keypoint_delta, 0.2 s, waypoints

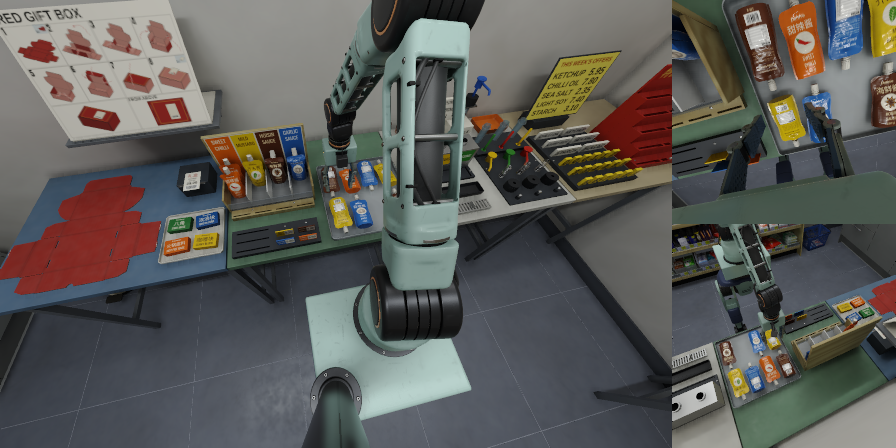R 11 631 531, 0 100 -3, 98 0 19, 71. Base. Camera 757, 0 87 50, 100 0 0

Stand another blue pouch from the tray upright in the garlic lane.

R554518512497496464518496467 B500500500
